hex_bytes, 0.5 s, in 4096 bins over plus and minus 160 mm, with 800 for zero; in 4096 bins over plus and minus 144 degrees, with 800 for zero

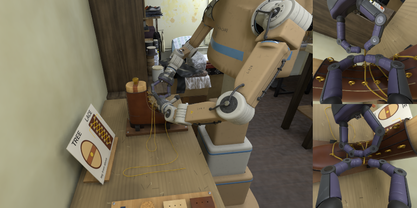R -19 471 863, -48 62 -61, -84 -53 12, 11, tips 0 -14 130, 0 14 131. L -22 476 854, -34 14 93, 48 88 4, 0, tips 0 8 131, 0 -6 132. Base. Camera 642, -2 51 86, 100 5 0

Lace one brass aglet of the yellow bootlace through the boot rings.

7A080D7707DB8277B0E7F8008008008008008007FE7ED7E680F7CD80FFFF800800800800800800800800800
